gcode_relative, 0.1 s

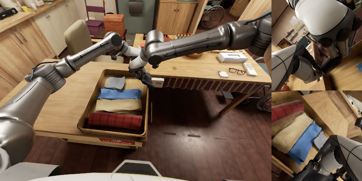R 597 13 123, 17 -24 -96, 1 97 -24, 0, tips 17 39 134, 19 54 135, 7 48 68, -11 46 61. L 698 13 123, 14 -23 -96, 0 97 -23, 0, tips 17 -43 134, 18 -58 135, 7 -48 68, -11 -46 60. Base. Camera 133 5 575, 63 4 -78, 7 -100 0

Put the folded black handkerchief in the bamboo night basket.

T1 G91 G1 X0.8 Y6.2 Z-3.5 A-0.5 B-0.2 C0.0 S0.0
T2 G91 G1 X-0.3 Y6.8 Z-3.3
